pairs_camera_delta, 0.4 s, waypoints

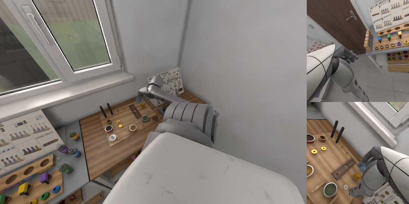R -75 -6 807, 0 72 69, -78 -43 45, 43, tips 12 10 134, 16 92 136, 7 47 80, -11 43 72. L -572 558 1, 0 72 69, 91 28 -29, 104, tips 9 10 133, 25 -112 135, 6 -113 135, -11 -113 131. Base. Head -66 44. Camera 774, 0 -72 -70

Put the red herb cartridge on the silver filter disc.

R: position x=-118 y=+92 z=+13 rotation rx=+0.0 ry=-9.4 rz=-8.8 grip=-1 thumb thumb_x=+0 thumb_y=+0 thumb_z=+0 index index_x=+0 index_y=+0 index_z=+0 middle middle_x=+0 middle_y=+0 middle_z=+0 ring ring_x=+0 ring_y=+0 ring_z=+0 | L: position x=+0 y=+0 z=+0 rotation rx=+0.1 ry=+0.0 rz=+0.0 | base forward=+0 left=+0 turn_left=+0.0
